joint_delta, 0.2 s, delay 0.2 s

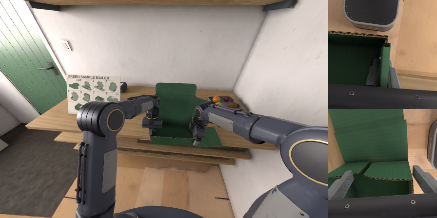R joints -36 22 -21 99 -18 53 -64, 486 -121 917, 25 0 -97, -97 2 -25, 110. L joints -25 42 -16 77 -4 86 17, 469 126 876, -33 -1 -94, -4 100 0, 9. Torso joints 383. Base. Camera 59 21 1415, 79 7 -61, 10 -100 1

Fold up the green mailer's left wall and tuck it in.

R504506501498506506496499 L499499502482502533499515 B500500500
